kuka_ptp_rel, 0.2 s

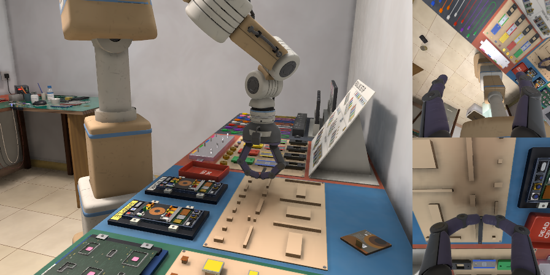R joints 20 51 -48 84 -63 -34 -35, 278 -405 834, 0 0 -100, -69 72 0, 3, tips 0 -10 130, 0 9 131. L joints 134 1 -116 81 -73 46 -103, 397 99 1287, 0 0 -100, 0 -100 0, 126, tips 0 75 146, 0 -74 147. Torso joints 685. Base. Camera -168 -1044 1145, 41 88 -26, 91 -42 0

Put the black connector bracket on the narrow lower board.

R: PTP_REL {A1 -5.90, A2 3.48, A3 0.03, A4 11.04, A5 0.99, A6 -3.06, A7 5.95}
R: GRIP(0.0)
